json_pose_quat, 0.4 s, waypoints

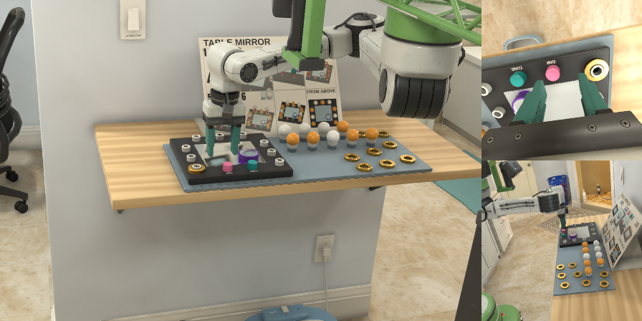R 710 261 87, 0 0 -100, 0 100 0, 50. Base. Camera -710 668 730, 87 -28 -41, -28 -96 5
{"arm": {"position": [0.710, 0.261, 0.087], "rotation": [0.001, -0.001, 1.000, 0.001], "gripper": 0.050}, "base": [0.000, 0.000, 0.000]}

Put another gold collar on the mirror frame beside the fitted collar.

{"arm": {"position": [0.702, 0.112, 0.075], "rotation": [0.000, -0.001, 1.000, 0.000]}}
